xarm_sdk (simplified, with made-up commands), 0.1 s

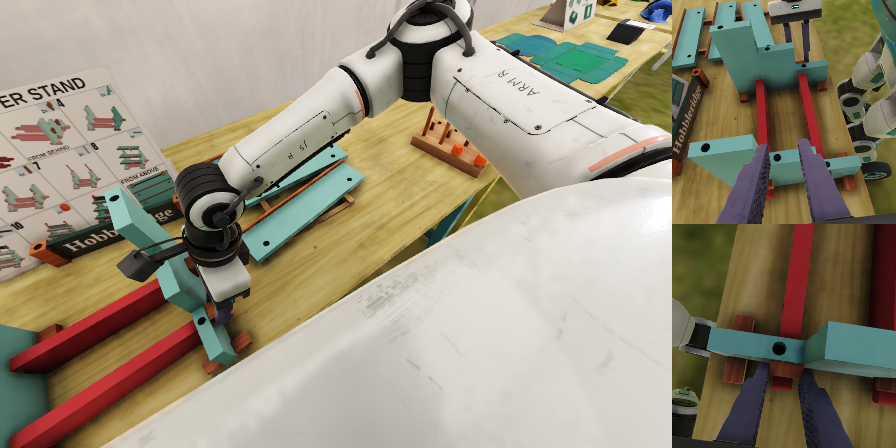R 353 78 65, -4 35 -94, 99 11 0, 31. L 374 451 291, 8 -68 -73, -99 -11 0, 30. Base. Head -31 55. Camera 131 -38 516, 49 -30 -82, -52 -85 0
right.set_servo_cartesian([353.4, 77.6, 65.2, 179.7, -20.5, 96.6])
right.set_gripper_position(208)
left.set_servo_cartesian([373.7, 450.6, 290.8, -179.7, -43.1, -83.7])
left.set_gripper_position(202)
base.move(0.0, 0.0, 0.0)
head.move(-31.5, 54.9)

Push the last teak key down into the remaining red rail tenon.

right.set_servo_cartesian([353.2, 75.5, 49.2, 179.7, -20.0, 96.5])
right.set_gripper_position(1)
left.set_servo_cartesian([374.1, 450.7, 290.5, -179.8, -43.1, -83.7])
base.move(-0.2, 0.0, 0.0)
head.move(-31.4, 54.9)
